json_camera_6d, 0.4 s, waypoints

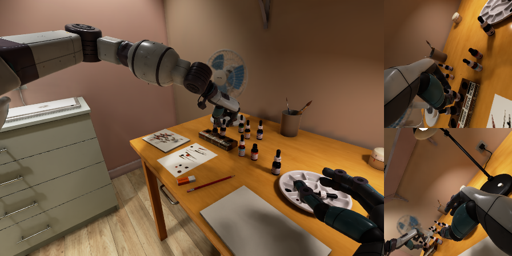R 254 113 359, -25 -37 90, 96 -17 20, 46, tips 21 25 153, 34 91 155, 9 91 155. L 141 -19 771, 2 66 75, -99 9 -6, 6, tips 22 -38 153, 25 -71 154, 9 -56 79. Base. Camera 410, -7 -91 -40
{"right": {"position": [0.254, 0.113, 0.359], "rotation": [-0.084, -0.914, -0.396, 0.965, -0.174, 0.197], "gripper": 0.046, "thumb": [0.021, 0.025, 0.153], "index": [0.034, 0.091, 0.155], "middle": [0.009, 0.091, 0.155]}, "left": {"position": [0.141, -0.019, 0.771], "rotation": [0.107, 0.746, -0.658, -0.994, 0.094, -0.056], "gripper": 0.006, "thumb": [0.022, -0.038, 0.153], "index": [0.025, -0.071, 0.154], "middle": [0.009, -0.056, 0.079]}, "base": [0.000, 0.000, 0.000]}

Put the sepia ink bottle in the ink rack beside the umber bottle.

{"right": {"position": [0.253, 0.113, 0.360], "rotation": [-0.085, -0.914, -0.396, 0.965, -0.175, 0.196], "gripper": 0.046, "thumb": [0.021, 0.024, 0.153], "index": [0.033, 0.091, 0.155], "middle": [0.009, 0.091, 0.154]}, "left": {"position": [0.142, -0.015, 0.770], "rotation": [0.108, 0.776, -0.621, -0.994, 0.093, -0.057], "gripper": 0.000, "thumb": [0.025, -0.057, 0.148], "index": [0.027, -0.054, 0.148], "middle": [0.009, -0.055, 0.078]}, "base": [0.000, 0.000, -0.001]}
